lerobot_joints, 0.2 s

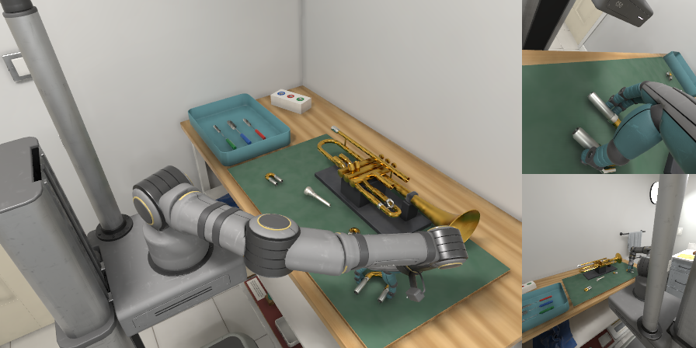R joints 71 86 71 56 -47 101 -129, 409 -260 24, 0 0 -100, -36 93 0, 58, tips 13 5 105, 20 74 105, 5 76 105. Torso joints 580. Base. Camera -11 -626 747, 33 73 -60, 88 -47 -8
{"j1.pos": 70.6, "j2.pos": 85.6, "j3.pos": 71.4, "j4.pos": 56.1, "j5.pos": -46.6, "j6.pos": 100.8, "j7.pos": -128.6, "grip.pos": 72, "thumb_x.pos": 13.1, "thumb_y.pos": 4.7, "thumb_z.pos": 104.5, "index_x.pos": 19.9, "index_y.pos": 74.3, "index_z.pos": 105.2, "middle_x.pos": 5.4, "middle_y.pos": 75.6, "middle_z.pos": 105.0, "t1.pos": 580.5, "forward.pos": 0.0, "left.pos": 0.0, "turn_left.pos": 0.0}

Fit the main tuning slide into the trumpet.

{"j1.pos": 70.6, "j2.pos": 85.6, "j3.pos": 71.4, "j4.pos": 56.1, "j5.pos": -46.6, "j6.pos": 100.8, "j7.pos": -128.7, "grip.pos": 53, "thumb_x.pos": 14.6, "thumb_y.pos": 19.7, "thumb_z.pos": 103.6, "index_x.pos": 19.2, "index_y.pos": 67.1, "index_z.pos": 105.1, "middle_x.pos": 5.4, "middle_y.pos": 68.5, "middle_z.pos": 104.9, "t1.pos": 580.4, "forward.pos": 0.0, "left.pos": -0.1, "turn_left.pos": 0.0}
